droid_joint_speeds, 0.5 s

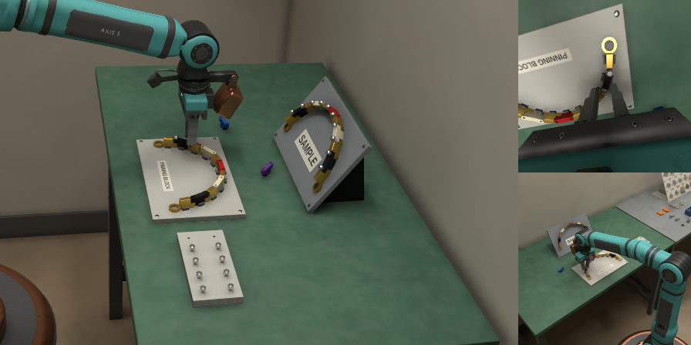R joints -24 -3 109 0 73 8, 572 225 46, 0 0 -100, -27 96 0, 23. Camera 738 -1436 1027, 0 84 -54, 99 6 9

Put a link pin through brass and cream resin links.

[0.07, -0.02, -0.06, 0.00, 0.08, -0.07, 0.80]
